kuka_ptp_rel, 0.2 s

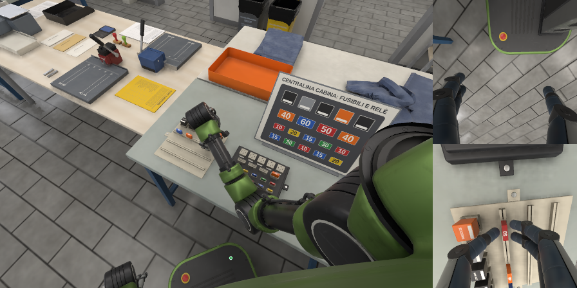R joints -12 14 101 -30 -95 -128, 561 -168 842, -6 7 -100, -65 75 9, 17, tips 0 -17 145, 12 17 147, -12 16 146. L joints 10 -38 110 -12 -108 -16, 130 253 630, 4 2 -100, -99 11 -4, 126, tips 0 75 145, 12 -74 147, -12 -74 147. Torso joints 572. Base. Head -21 56. Camera 98 -25 1566, 52 -20 -83, -35 -94 0

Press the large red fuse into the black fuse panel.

R: GRIP(16.7)
